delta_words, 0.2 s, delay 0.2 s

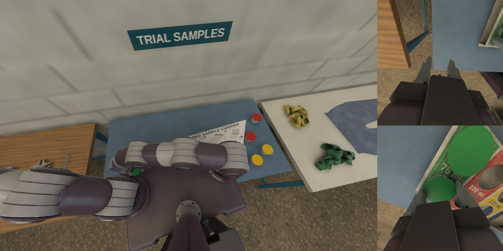R -352 865 132, 0 100 0, 58 0 81, 73. L -534 797 23, 0 100 0, 100 0 4, 42. Base. Camera 922, 0 88 48, 100 0 0

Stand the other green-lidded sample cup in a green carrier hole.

R up 1 tipaway 0 open 12 L right 0 B500500500
